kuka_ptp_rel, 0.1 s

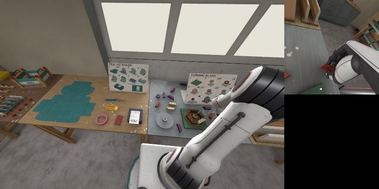R joints 40 23 121 -63 58 113, 335 -390 58, 2 4 -100, -68 -74 -5, 17, tips 21 48 176, 34 85 178, 9 87 177, -14 59 81, -31 59 74. Torso joints 576. Base. Camera 18 162 799, 65 6 -76, 9 -100 0

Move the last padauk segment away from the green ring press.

PTP_REL {A1 1.68, A2 -0.43, A3 0.67, A4 -3.40, A5 -4.59, A6 -2.32}
GRIP(2.7)
